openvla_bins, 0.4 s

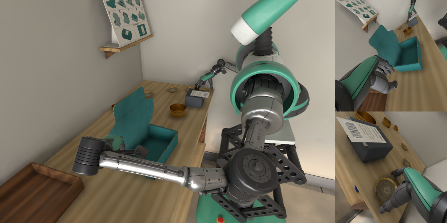R 271 -160 1405, -3 85 53, -99 5 -14, 96, tips 15 -12 123, 24 106 124, 6 106 125, -10 40 66, -21 39 60. L -149 156 589, 0 72 69, 7 69 -72, 26, tips 15 -26 124, 21 -68 126, 4 -67 125, -12 -68 121, -27 -69 109. Base. Camera 628, -1 -85 -52

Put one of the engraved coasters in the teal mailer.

128 135 133 128 128 129 255 128 128 128 128 128 128 128 128 128 128 128 128 128 128 128 128 128 128 128 128 128 70 128 128 128 128 128 128 128 128 128 128 128 128 128 128 128 128 128 128
